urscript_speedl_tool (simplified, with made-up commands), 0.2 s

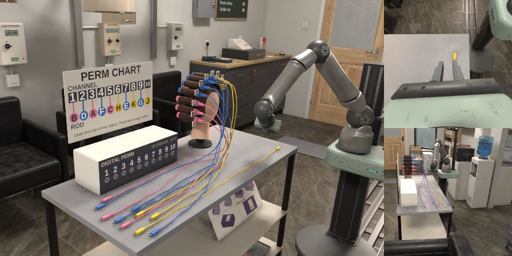R 389 538 1534, 35 71 62, 85 3 -52, 22. Base. Camera 1429, 1 32 95, 100 -4 0

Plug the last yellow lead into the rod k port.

speedl(in_tool([-0.064, 0.056, 0.064, -0.40, 0.02, 0.23]), a=5)
rq_move(205)
set_base([0.000, 0.000, 0.00])
